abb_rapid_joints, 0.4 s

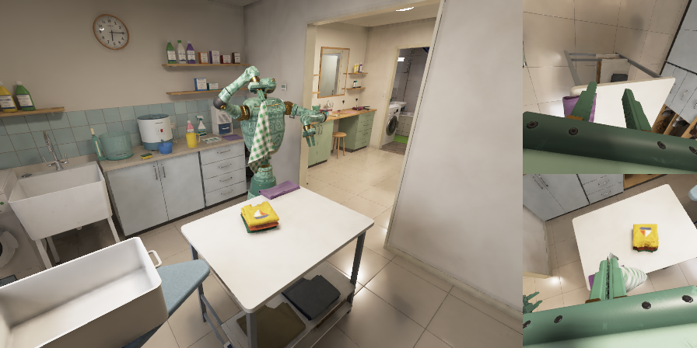R joints 125 54 -70 106 134 -130 -82, 455 -281 1467, 67 0 -74, 0 -100 0, 2. L joints 75 45 -77 123 89 -109 20, 458 167 1089, 43 -1 -90, 90 1 43, 39. Torso joints 439. Base. Camera 1822 -1130 1637, -79 48 -40, 52 85 -2
T_ROB_R: MoveAbsJ [125.3,53.6,-69.6,105.5,134.4,-130.3,-82.2], vmax, fine, tool0;
T_ROB_R: g_MoveTo 1.8;
T_ROB_L: MoveAbsJ [74.5,44.7,-76.9,122.7,89.3,-108.6,19.5], vmax, fine, tool0;
T_ROB_L: g_MoveTo 39.1;
Set_torso [438.6];
Set_base [0.0,0.0,0.0];

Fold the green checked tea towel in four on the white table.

T_ROB_R: MoveAbsJ [125.1,53.6,-69.5,105.4,134.3,-130.2,-82.4], vmax, fine, tool0;
T_ROB_R: g_MoveTo 0.0;
T_ROB_L: MoveAbsJ [74.5,44.7,-76.9,122.5,89.3,-108.6,19.4], vmax, fine, tool0;
Set_base [5.9,70.3,-9.1];
